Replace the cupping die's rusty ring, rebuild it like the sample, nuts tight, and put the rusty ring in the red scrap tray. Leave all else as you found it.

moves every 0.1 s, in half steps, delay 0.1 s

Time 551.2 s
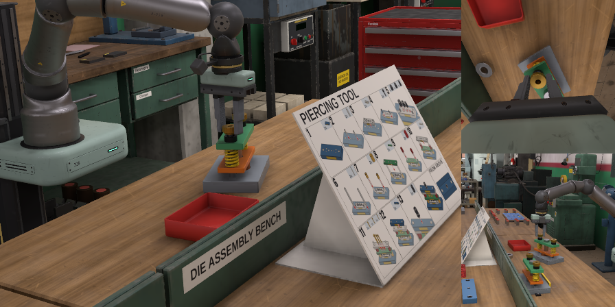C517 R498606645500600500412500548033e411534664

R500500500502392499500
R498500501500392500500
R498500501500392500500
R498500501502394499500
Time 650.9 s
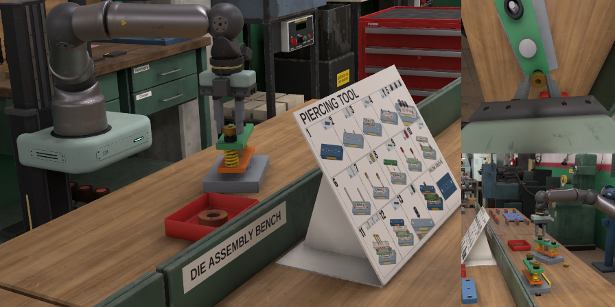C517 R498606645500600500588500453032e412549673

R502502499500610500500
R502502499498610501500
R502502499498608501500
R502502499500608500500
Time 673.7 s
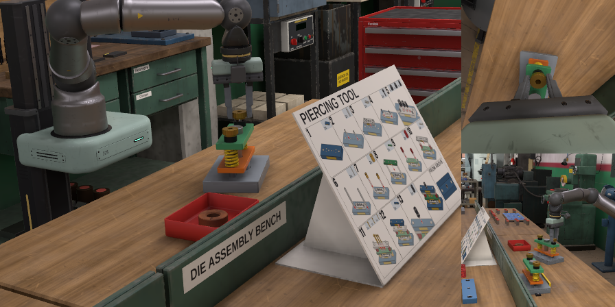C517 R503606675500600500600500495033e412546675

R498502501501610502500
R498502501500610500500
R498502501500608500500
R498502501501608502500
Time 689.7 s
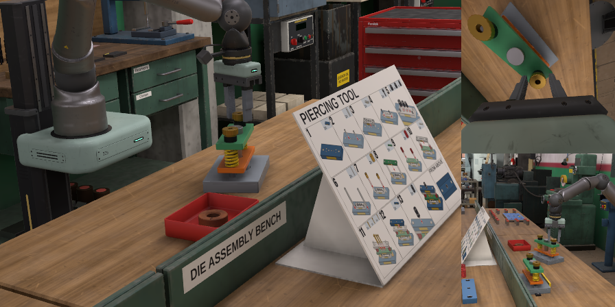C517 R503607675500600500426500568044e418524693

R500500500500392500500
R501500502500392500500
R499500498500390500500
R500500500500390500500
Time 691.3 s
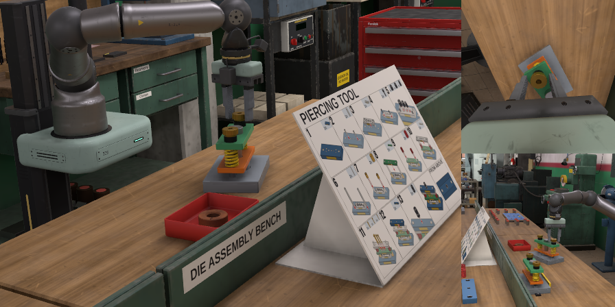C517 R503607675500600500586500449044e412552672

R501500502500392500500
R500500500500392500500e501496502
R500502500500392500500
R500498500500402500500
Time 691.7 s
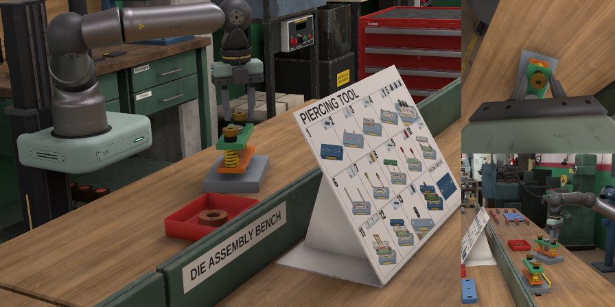C517 R503607675500600500596500529044e413553672

R500500500500420500476e499494503
R500500500499454498500
R500500500500494500500e498486505
R500500500500536500500
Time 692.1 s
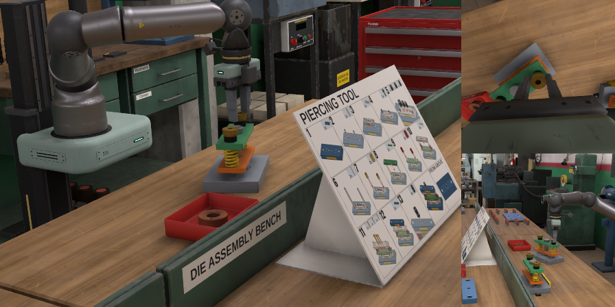C517 R503607675500600500564500577032e413553672

R500500500500568500500
R500500500500592500500
R500500500500604500500
R500500500500608500500
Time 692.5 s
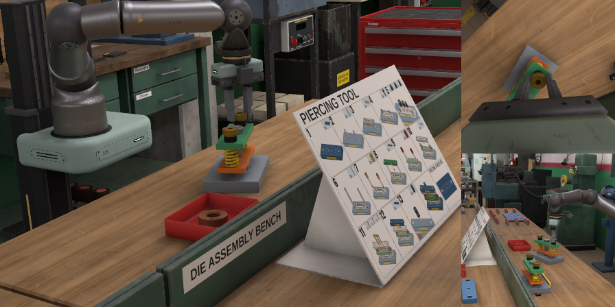C517 R503607675500600500591500541032e412548674

R500500500500610500500
R499500498500610500500
R497500499500608500500
R497500499500608500500
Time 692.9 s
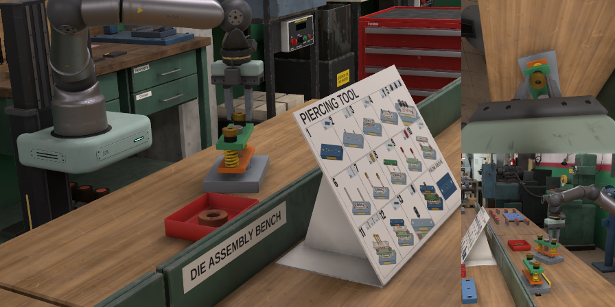C517 R503607675500600500591500460032e413540678

R498500501500610500500
R498500501501610502500
R498500501501608502500
R498500501501608502500
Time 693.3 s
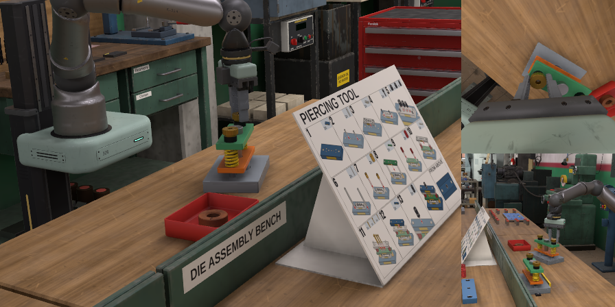C517 R503607675501600500531500405032e414533684

R498500501501610502500
R498500501501610502500
R498500501501608502500
R498500501501608502500
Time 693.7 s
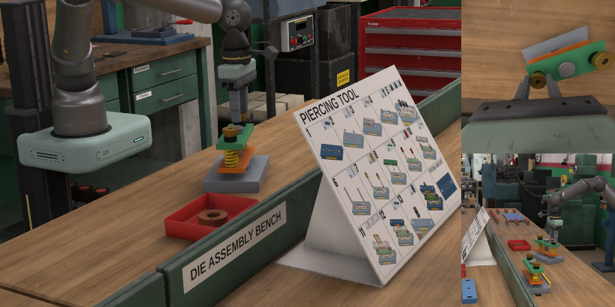C517 R503607675500600500450500413032e417526690

R498500501500610500500
R498500501500610500500e507488516
R498500501500608500500e502498504
R498500501500608500500e500500500
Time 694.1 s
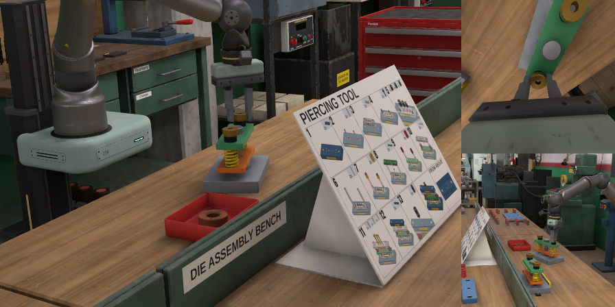C517 R503607675500600500402500479032e419522696

R499500503500608500500e500500500
R499500503500610500500e501498502
R499500503500608500500e502498504
R499500503500596500500e500500500
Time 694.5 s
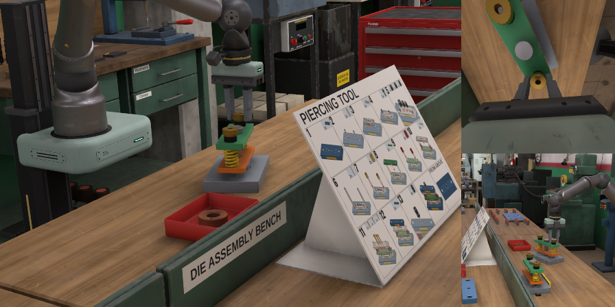C517 R503607675500600500419500559032e419522696

R500500500500580500500
R500500500500548500500
R500500500500516500500
hold
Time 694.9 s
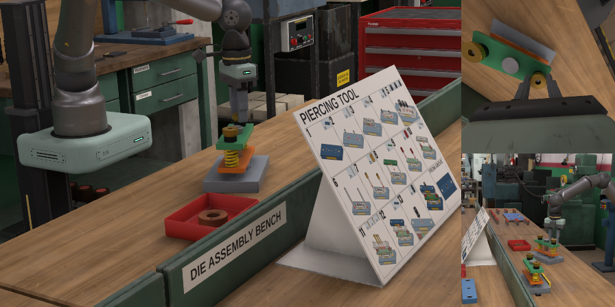C517 R503607675500600500465500594032e420521697

hold
R500500500500498500512
R500500500500490500500
R500500500500462500500
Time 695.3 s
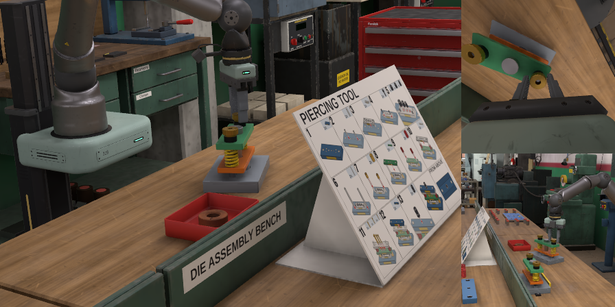C517 R503607675500600500465500594044e420521697

R500500500502432499500
R500500500502410499500
R500500500500398500500
R500500500500392500500
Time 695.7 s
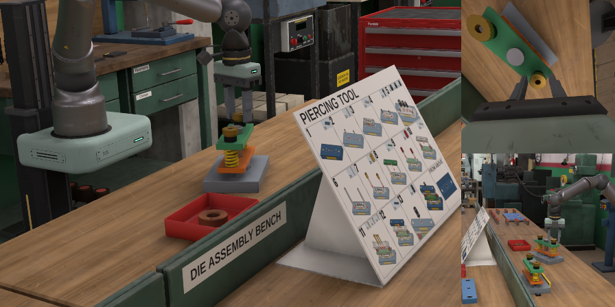C517 R503607675500600500427500568044e418524693

R500500500500390500500
R500500500500390500500
R501500502500392500500
R500500500500392500500
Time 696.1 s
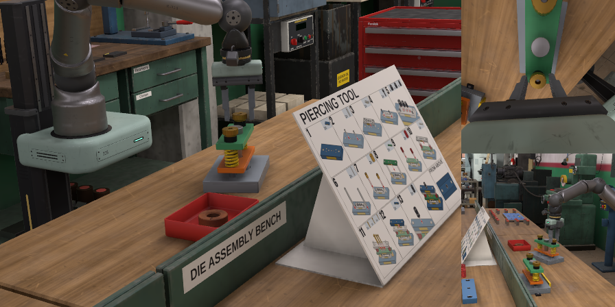C517 R503607675500600500400500491044e415531686

R500500500500392500500
R500500500500392500500
R500502500500390500500
R500502500500390500500
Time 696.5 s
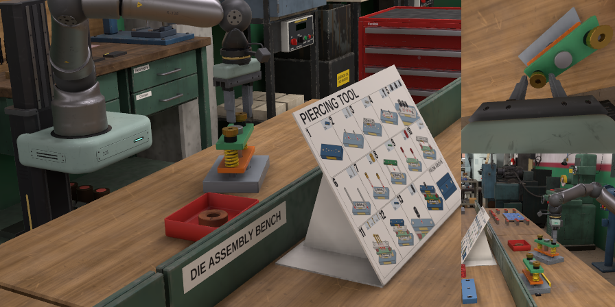C517 R503607675500600500439500420044e413538680

R500500500500392500500
R500500500500392500500e497536479
R500500500500392500500
R500500500500390500500
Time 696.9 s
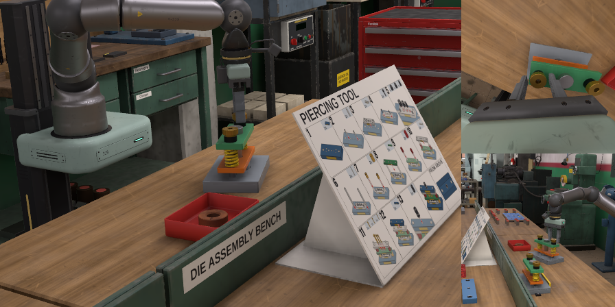C517 R503607675500600500519500402044e412545675

R500500500500392500500e502534484
R500502500500392500500
R500502500500390500500
R501500502500392500500e499504498
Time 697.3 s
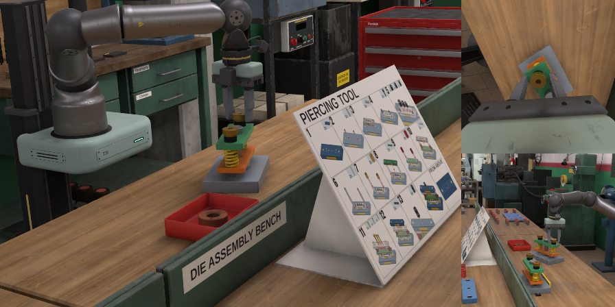C517 R503607675500600500586500448044e413553672

R500500500500392500500
R500498500499392498500e499494503
R500500500500394500500
R498500501500402500500e500500500
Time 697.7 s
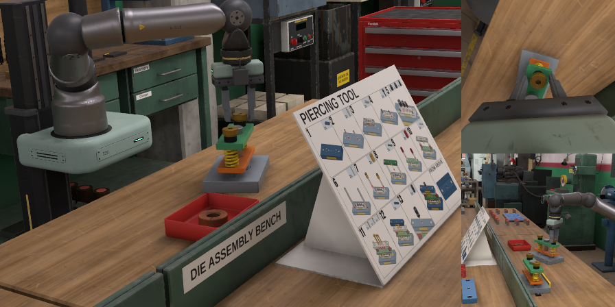C517 R503607675500600500596500528044e413554671

R502502499500418500500e497490503
R500498500500452500500
hold
hold
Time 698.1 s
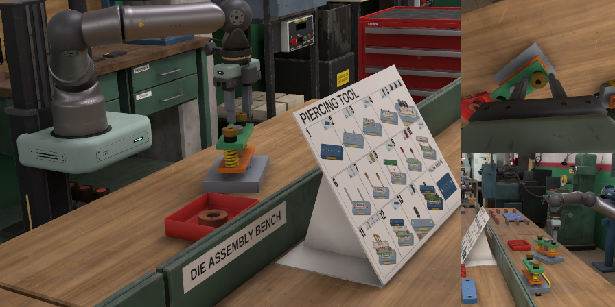C517 R503607675500600500564500577044e413553672

hold
R500500500500502500476
R500502500500510500500
R500500500500538500500
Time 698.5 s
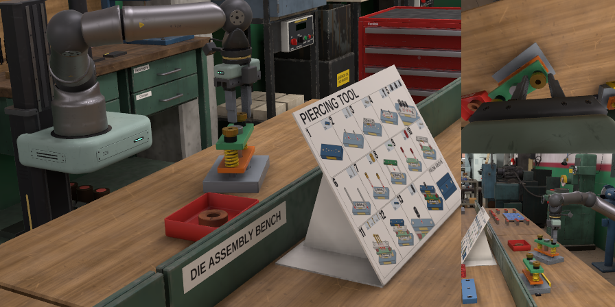C517 R503607675500600500565500576032e413553672

R500500500500568500500
R500500500500590500500
R500500500500600500500
R500500500500604500500
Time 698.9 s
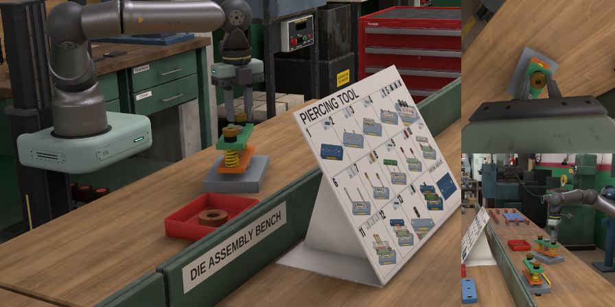C517 R503607675500600500595500531032e413549674

R499500498500606500500
R499500498498606501500
R497500499498606501500
R497500499500606500500
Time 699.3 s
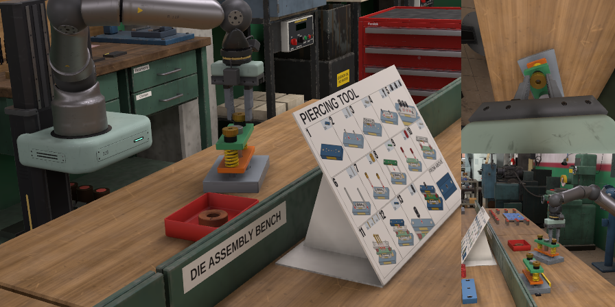C517 R503607675500600500588500453032e413541678

R497500499500606500500
R497500499499606503500
R498500501499606503500
R498500501501606502500
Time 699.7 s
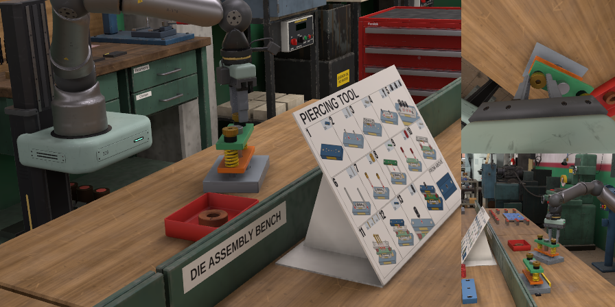C517 R503607675500600500526500403032e414534683

R498500501501606502500
R498500501501606502500
R498500501500604500500
R498500501500596500500
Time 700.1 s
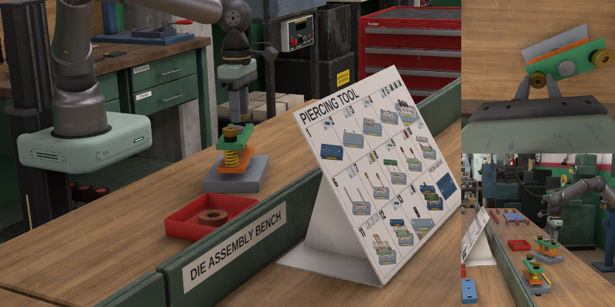C517 R503607675500600500448500415032e416527689

R498500501501586502500
R498500501501578502500
R498500501500574500500
R498500501500574500500e503494507
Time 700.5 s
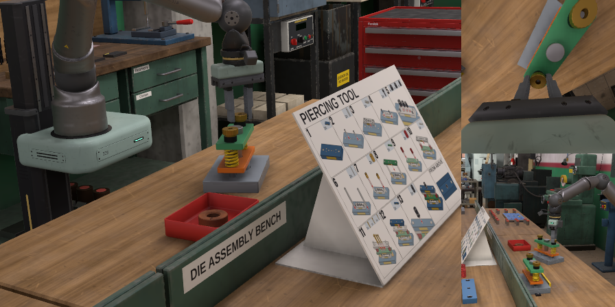C517 R503607675500600500407500464032e418523694

R499500503500572500500
R499500503500572500500e499502498
R499500503500570500500
R499500503500554500500e500500500
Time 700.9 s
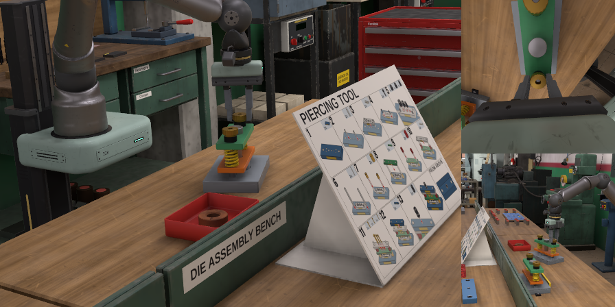C517 R503607675500600500402500517032e419522696

R499500503500536500500
R500500500500494500500e501498502
hold
hold
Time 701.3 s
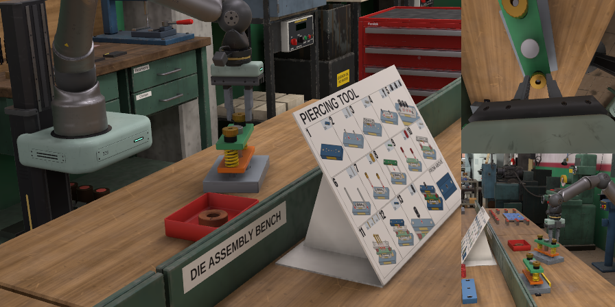C517 R503607675500600499405500531032e419522696

hold
hold
R500500500500496500518
hold
hold
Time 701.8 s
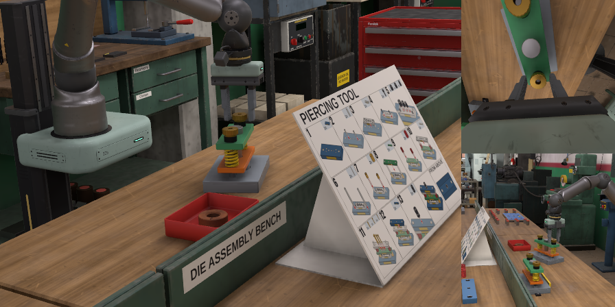C517 R503607675500600499404500529050e419521696

hold
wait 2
R500488500503500501500
R500478500503498501500
R499476492500490500500
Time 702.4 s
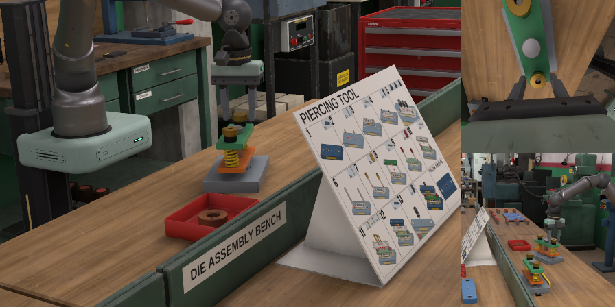C517 R503606675500600500404500528050e419522696

R496476482500480500500
R495486469500464500500
R493496455500448500503
R489500439500432500500
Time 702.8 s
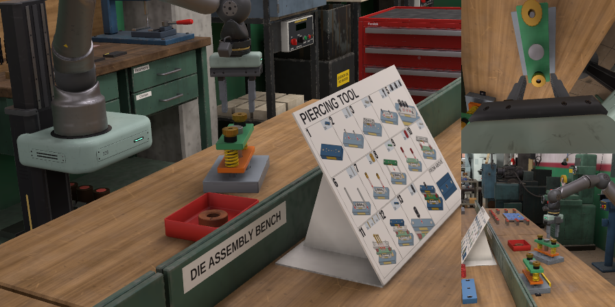C517 R502602671500600500401500512050e418523694

R488498429500420500504
R488498427500416500500
R489500430500418500500
R490500441500430500500
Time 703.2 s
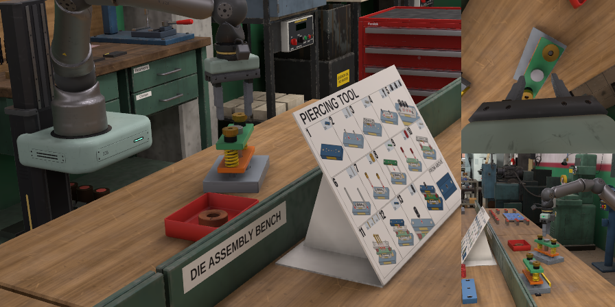C517 R500601657500600501410500456054e415531685

R493500453500444500500
R495498469500462500500
R496500482500478500500
R499500492
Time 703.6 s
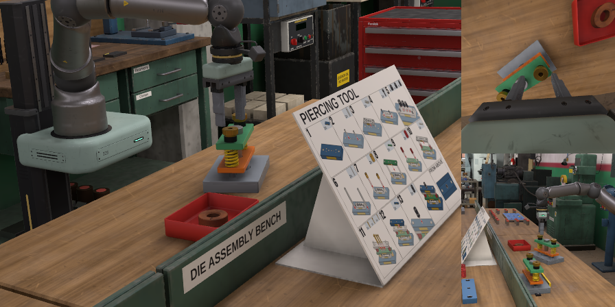C517 R498601646500600501437501422054e415538680

R501500497500498500500
hold
hold
hold
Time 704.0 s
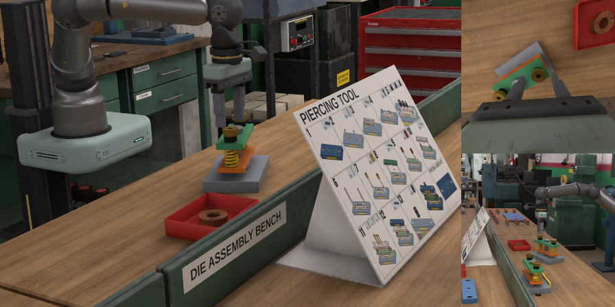C517 R498601645500600501440501420054e415539680

R498512501500500500494
R498524501497500499490
R498528501
R500526500500500500500
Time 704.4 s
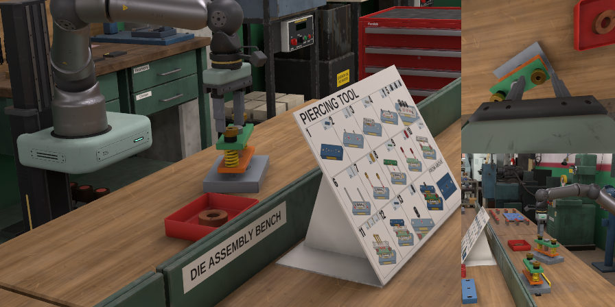C517 R498605645500600500440500420054e414539679

R499516498
hold
hold
R500500500
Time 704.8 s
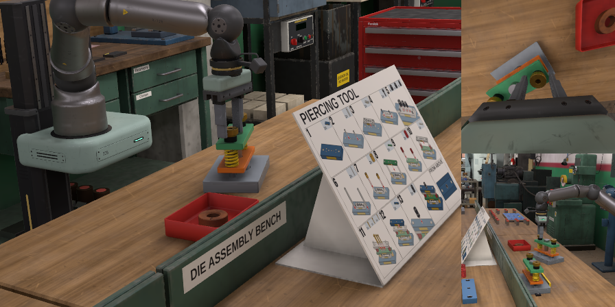C517 R498607645500600500440500420044e414541678

hold
hold
R500500500500500500476
hold
hold
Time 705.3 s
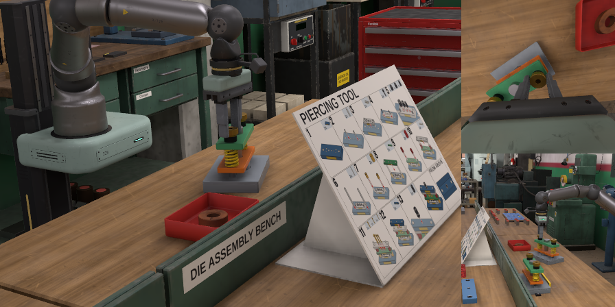C517 R498607645500600500440500420033e414541678

hold
R500500500500504500500
R500500500500520500500
R500500500500536500500
R500500500500534500500
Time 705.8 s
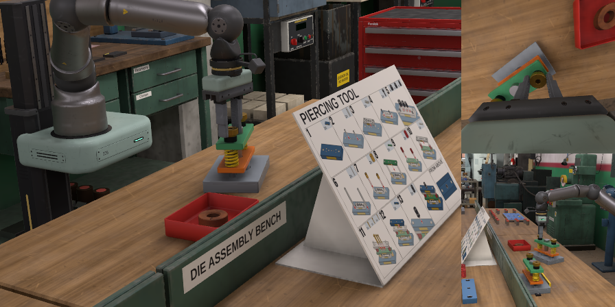C517 R498607645500600500434500425033e414540679

R500500500500524500500
R500500500500518500500
R500500500500516500500
R500500500500516500500
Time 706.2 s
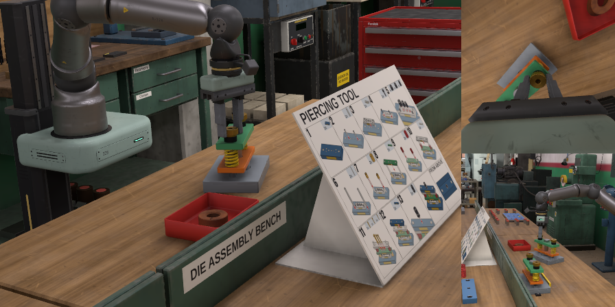C517 R498607645500600500422500438033e415539680

R502500499500520500500e506490508
R502500499500540500500
R500500500500560500500
R500500500500488500500
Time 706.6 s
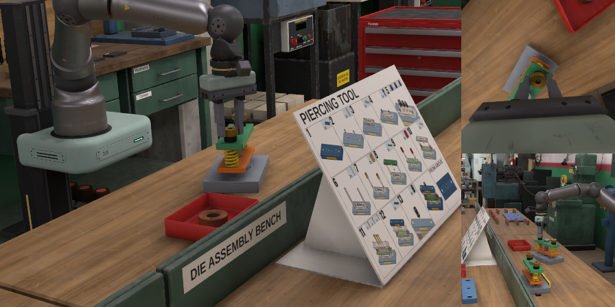C517 R498607645500600500409500458032e416537681

hold
hold
hold
hold
R500500500500496500518
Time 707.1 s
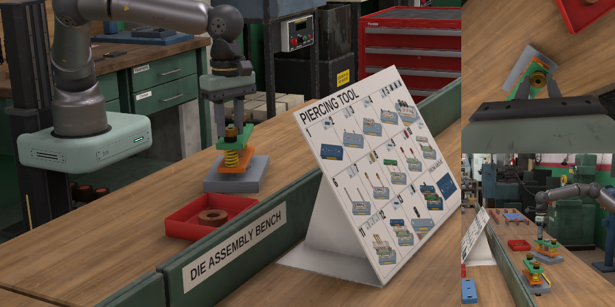C517 R498607645500600500414500449032e416538681

hold
hold
hold
hold
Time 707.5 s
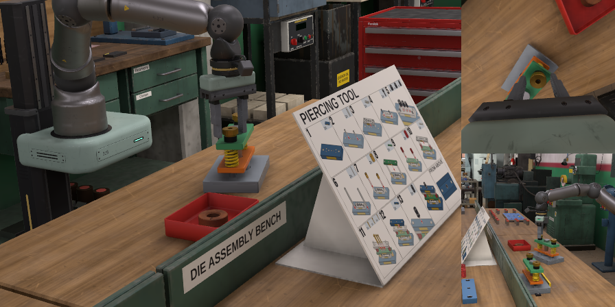C517 R498607645500600500415500448050e416538681

hold
R500488500499500498500
R499476503499500498505
R490462511
R479454522500500500512
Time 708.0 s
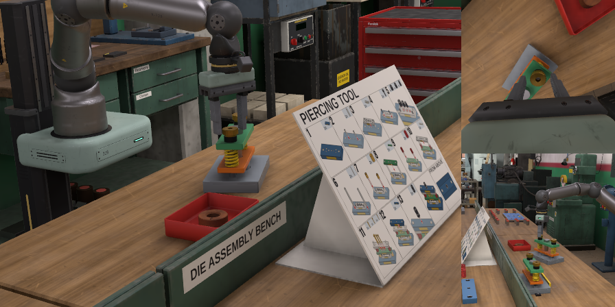C517 R498605645501600500415501448055e415537681

R463444540
R450440555500500500509
R450442555
R457450547501500502503
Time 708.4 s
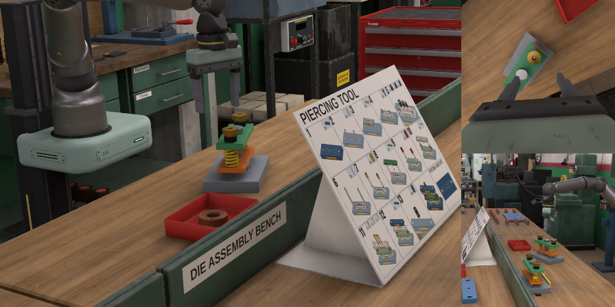C517 R490593653501600499415500448076e406527687

R471466534
R481480521
R491492508
hold
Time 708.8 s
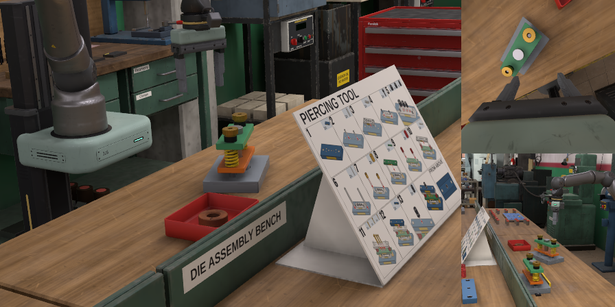C517 R483585661500600499415500448079e399519694

hold
hold
hold
hold
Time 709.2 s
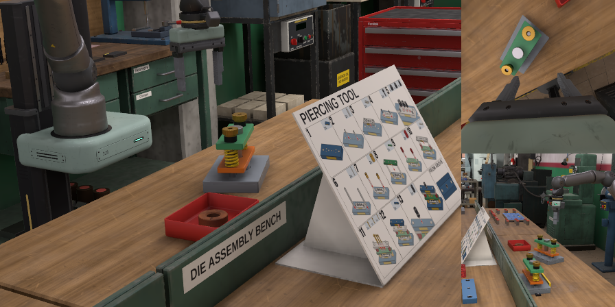C517 R483585661500600500415500448079e398519694

hold
hold
hold
hold
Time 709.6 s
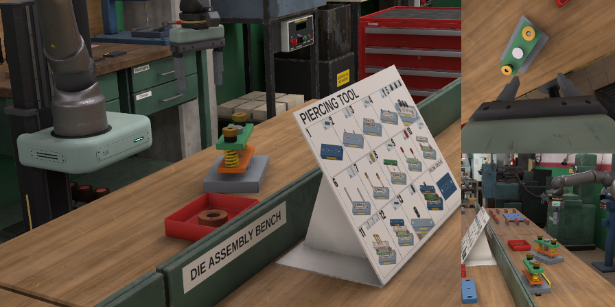C517 R483585661500600500415500448079e398519694

done
